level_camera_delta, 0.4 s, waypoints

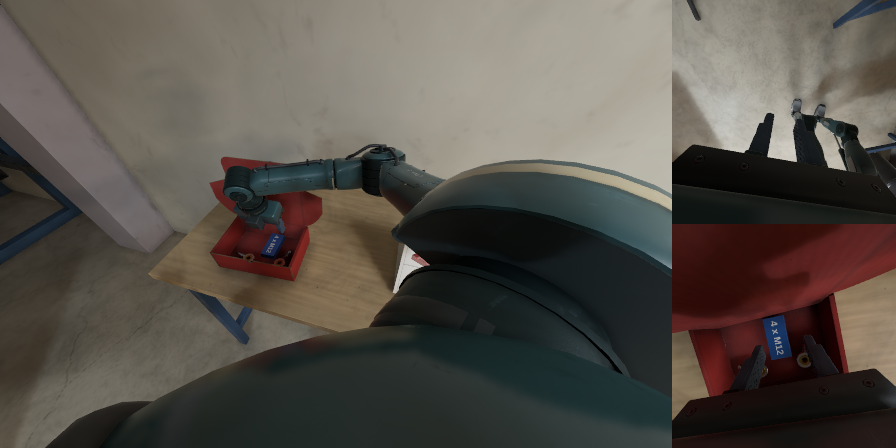R -191 484 456, 7 95 30, 97 0 -22, 55. L -446 431 -118, 1 100 0, 69 -1 72, 29. Base. Head -46 46. Camera 603, 0 72 69, 100 0 0

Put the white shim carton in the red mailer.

R615472488500502499500 L501499500 B500500500 E500500
